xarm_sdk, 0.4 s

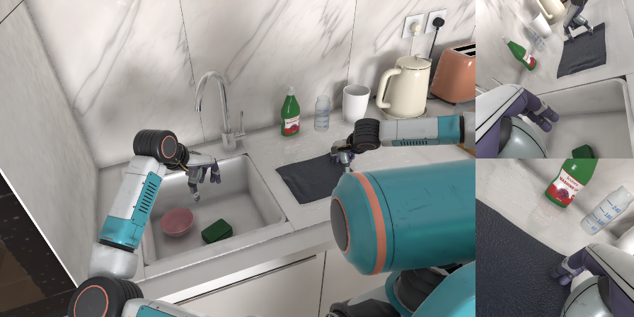R 618 -227 931, 0 1 -100, 99 -16 0, 75, tips 15 2 122, 24 92 122, 6 92 123, -9 32 79, -18 32 70. L 544 229 1069, 0 0 -100, -58 81 0, 61, tips 15 -9 124, 22 -88 123, 5 -84 125, -12 -58 114, -26 -64 107. Camera -125 307 1653, 77 -20 -60, -31 -95 -9
right.set_servo_cartesian([618.1, -227.1, 931.3, -179.8, -0.6, 80.6])
right.set_gripper_position(683)
right.move_thumb(15.1, 2.2, 122.1)
right.move_index(24.1, 92.0, 122.4)
right.move_middle(6.0, 92.1, 123.1)
right.move_ring(-9.1, 31.7, 78.6)
right.move_little(-18.3, 32.5, 70.4)
left.set_servo_cartesian([544.3, 229.0, 1069.0, -180.0, -0.1, -144.6])
left.set_gripper_position(560)
left.move_thumb(14.8, -9.3, 124.0)
left.move_index(22.1, -87.8, 122.9)
left.move_middle(4.5, -83.5, 124.5)
left.move_ring(-12.2, -57.6, 113.8)
left.move_little(-26.5, -63.9, 107.1)

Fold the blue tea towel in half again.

right.set_servo_cartesian([617.1, -229.0, 924.7, -179.2, -0.5, 80.4])
right.set_gripper_position(669)
right.move_thumb(14.4, 3.7, 122.2)
right.move_index(24.1, 92.0, 121.9)
right.move_middle(6.0, 93.1, 123.1)
right.move_ring(-9.2, 31.6, 77.8)
right.move_little(-17.8, 32.6, 70.7)
left.set_servo_cartesian([545.1, 228.6, 1068.5, -180.0, -0.2, -144.6])
left.set_gripper_position(847)
left.move_thumb(14.8, 9.8, 121.7)
left.move_index(23.6, -103.8, 119.3)
left.move_middle(6.5, -104.7, 123.2)
left.move_ring(-9.5, -33.1, 83.4)
left.move_little(-17.6, -34.1, 74.0)
